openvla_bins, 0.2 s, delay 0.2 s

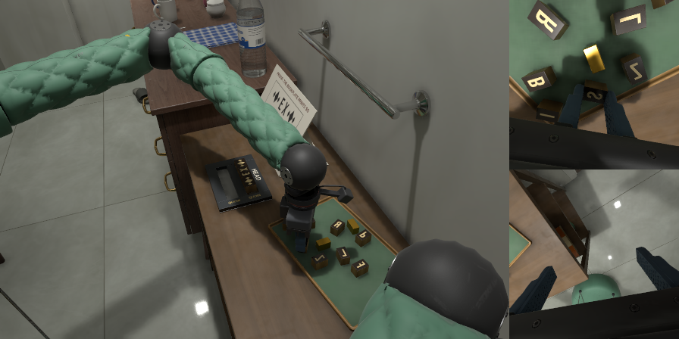R 162 260 444, 7 77 63, 0 64 -77, 110. L 105 156 872, 7 77 63, -25 63 -74, 29. Camera 711, -7 -77 -64

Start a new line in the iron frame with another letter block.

128 128 128 128 128 128 255 122 108 120 128 117 118 34
